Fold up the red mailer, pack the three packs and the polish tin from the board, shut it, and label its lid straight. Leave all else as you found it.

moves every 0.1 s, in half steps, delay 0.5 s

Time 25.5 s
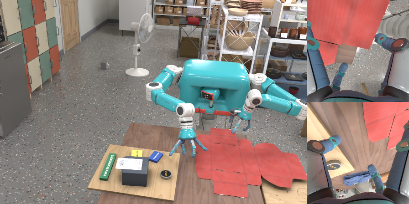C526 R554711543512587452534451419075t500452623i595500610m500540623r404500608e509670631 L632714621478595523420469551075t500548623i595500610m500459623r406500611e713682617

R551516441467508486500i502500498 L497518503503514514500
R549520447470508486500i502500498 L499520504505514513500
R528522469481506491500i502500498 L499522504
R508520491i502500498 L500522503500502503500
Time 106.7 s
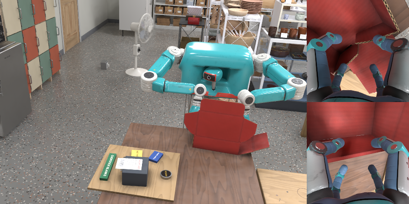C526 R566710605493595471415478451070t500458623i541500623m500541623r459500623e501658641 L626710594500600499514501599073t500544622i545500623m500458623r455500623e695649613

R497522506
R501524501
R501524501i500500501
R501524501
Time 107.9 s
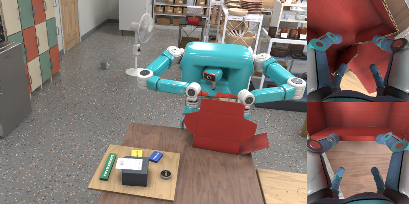C526 R561709608502600499415501448088t500449623i550500622m500550623r450500623e496657644 L626710594500600499514501599073t500543622i545500623m500457623r455500623e695649613

R503520503 L503492500
R502520504i503500502 L503470500
R502518504504502504500 L501444499t500502500i501500500m500497500r499500500
L507434498501498501500t500504501i504500501m500496500r496500501
Ri504500502 L541458497504484504500t500509501i509500501m500491500r491500501
R500520503505500507500 L578490493507470510500t500507500i508500500r492500500
L596510485509464511500
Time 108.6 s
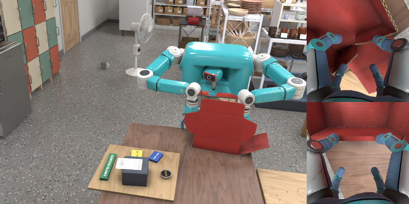C526 R561709608502600498415501448088t500449623i550500623m500550623r450500623e496657644 L627710594500600500514500599075t500545623i545500623m500456623r455500623e696649613

R500520503 L597516475510466509500
Ri505500501 L594518469509468508500
L595518465506468508500
L593518464505466507500
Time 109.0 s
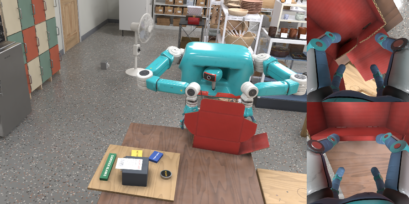C526 R561709608503600498414502449087t500450623i550500623m500550623r450500623e496658644 L630699594499600501509499600085t500550624i549500624m500451623r451500624e700643614

L593518464505466507500
Ri506500500 L590520464505462507500
L585526464505462507500
L557550476501478501500
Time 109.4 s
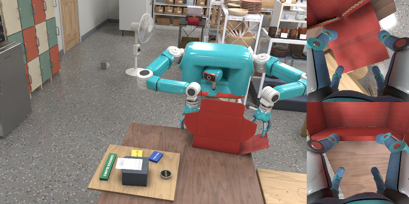C526 R561708608502600498414501449087t500450623i550500624m500550623r450500623e496657644 L651702589490599506483492598094t500554623i554500623m500446623r446500623e718645623

Rt500499500 L528572490497494494500
L497576500498500493500
Ri506500501 L478564504498500496500
L466534507500500500500
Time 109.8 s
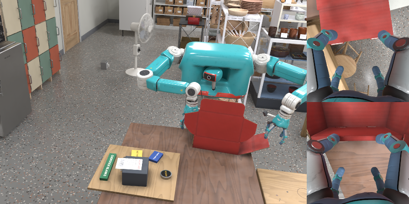C526 R561708608502600498414501449087t500450623i550500624m500550623r450500623e496657644 L671706582483598506458487590094t500554623i554500623m500446623r446500623e729645631

Ri507500501 L464506510500500506500
L466476507502500510500
L466456507503500511500
L465440509503500508500
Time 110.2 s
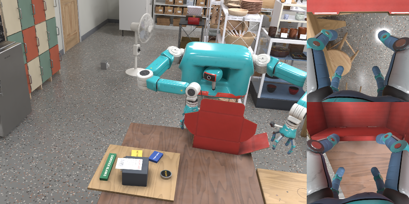C526 R561709608502600498414501449087t500450623i550500623m500550623r450500623e496657644 L679720579483599504449488585094t500554623i554500623m500446623r446500623e730651633

L462432509
Ri508500501 L455434510e489466485
L447442511500500503500e484472482
L442454512503500514500e490492491
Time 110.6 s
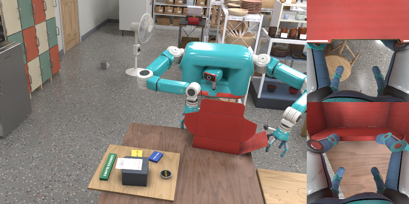C526 R561709608502600498414501449087t500450623i550500623m500550623r450500623e496657644 L671722581480598504449486585094t500554623i554500623m500446623r446500623e728654631

Rt500498500 L435464514507500525500
L431474516505500521500
L428480516503500511500
Ri509500501 L431500516504500517500
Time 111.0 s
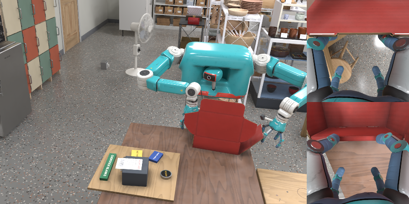C526 R561709608502600498414501449087t500450623i550500623m500550623r450500623e496658644 L663709583477597505450483585094t500554623i554500623m500446623r446500623e726648629

L441520514505500527500
L468520508506500520500t500501500
L489506500502500507500
hold
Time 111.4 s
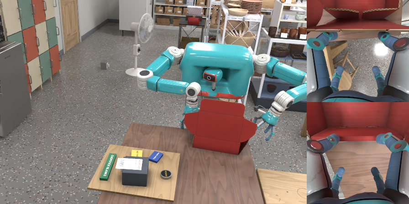C526 R561709608502600498414501449087t500450623i550500623m500550623r450500623e496658644 L648701586464593508452474584094t500554623i554500623m500446623r446500623e723648627

Ri510500500
L496504502501500501500
L472522507505500513500
L451538512507500522500
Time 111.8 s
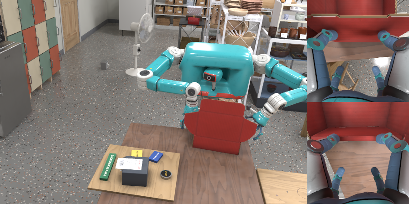C526 R561709608502600498414501449087t500449623i550500623m500550623r450500623e496658644 L636703589452587512457465583094t500554623i554500623m500446623r446500623e720653625

L454536512
L461526510500500500500t500497500i498500500m500502500r503500500
Ri511500500 L465518509496500483500t500495500i492500500m500507500r508500500
L469516507493500469500t500488500i483500500m500517500r517500500
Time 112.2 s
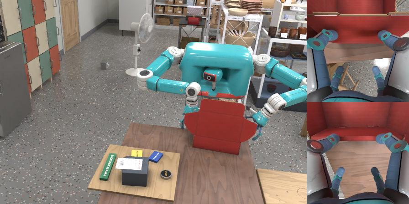C526 R561709608502600498414501449087t500449623i550500623m500550623r450500623e496658644 L636703589451586511457465583094t500554623i554500623m500446623r446500623e720654625

Rt500498501 L479516505491502465500t500479498i469500496m500529496r529500496
L489516503491502465500t500479497i469500494m500530494r530500494
L487518505493500466500t500507501i508500501m500497500r497500500
L482520505493500469500t500510501i515500502m500496500r496500500
